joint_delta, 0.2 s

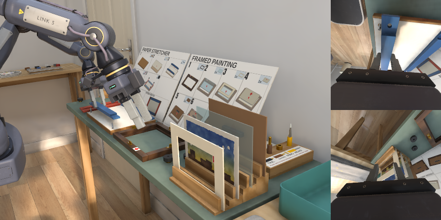R joints 20 10 -20 89 -19 45 14, 415 -577 184, 29 -31 -91, 73 69 0, 42. L joints -3 42 16 91 -6 46 -70, 500 14 69, 0 -44 -90, 100 1 0, 27. Torso joints 439. Base. Camera 97 -1237 440, 48 82 -31, 86 -51 -5

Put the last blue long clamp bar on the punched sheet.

L498498500505500496503473 B500500500
